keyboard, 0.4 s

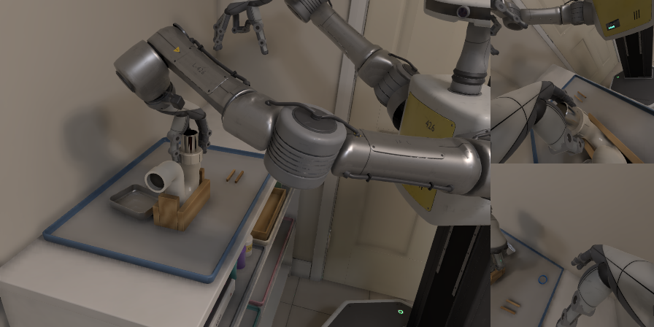R -3 207 1028, 0 100 0, -93 0 36, 104, tips 9 -10 133, 26 112 135, 7 113 135, -11 43 72. L -110 399 815, -1 100 1, -57 0 -82, 60, tips 12 -13 134, 26 -89 136, 7 -88 136, -11 -44 71. Camera 539, 2 46 89, 100 -4 0

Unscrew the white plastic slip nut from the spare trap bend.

R> w1 L> d1 e5 x20 thumb 0 -3 0 index 0 2 0 middle 0 2 0
